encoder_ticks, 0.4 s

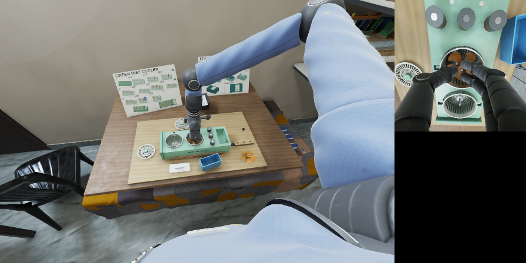R joints 102 36 -122 117 -63 -3 -2, 649 -175 905, 0 0 -100, -98 18 0, 4, tips 0 -16 177, 15 10 177, -15 11 176. Torso joints 778. Base. Head -18 50. Camera 130 -29 1589, 61 -19 -77, -30 -95 0
3203,2456,659,3377,1329,2015,2028,4,0,-16,177,15,10,177,-15,11,176,778,0,0,2048,1848,2613

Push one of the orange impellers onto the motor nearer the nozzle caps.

3212,2457,665,3386,1319,2021,2035,4,0,-16,177,15,11,179,-15,11,179,778,0,0,2048,1847,2613
